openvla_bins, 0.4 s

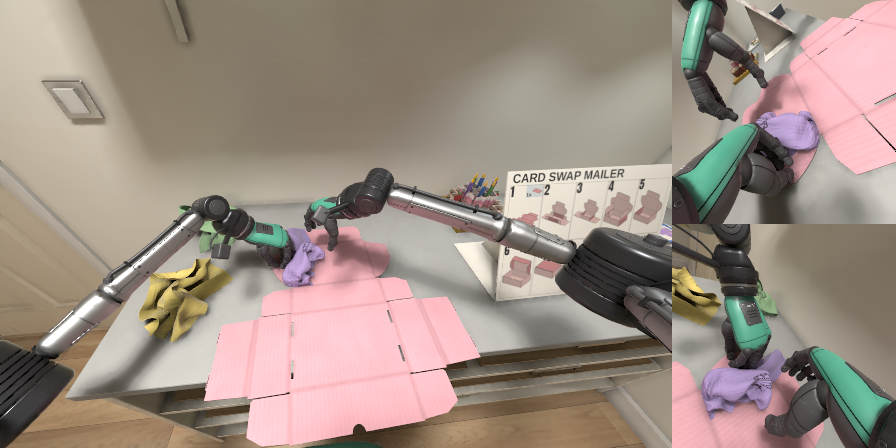R -38 31 563, -14 73 66, -64 -58 51, 67, tips 15 7 124, 21 88 125, 4 90 125, -13 89 122, -27 91 109. L -150 105 594, -1 75 66, -96 19 -22, 3, tips 14 -38 124, 21 -55 125, 3 -57 125, -13 -57 122, -27 -60 109. Base. Head -6 33. Camera 489, 1 -75 -66

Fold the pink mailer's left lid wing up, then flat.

119 134 132 125 171 166 180 128 120 128 128 130 128 128 128 128 128 128 128 128 128 128 128 128 128 128 128 128 21 129 129 128 127 127 128 129 128 128 128 128 128 128 128 128 128 128 128 128 128
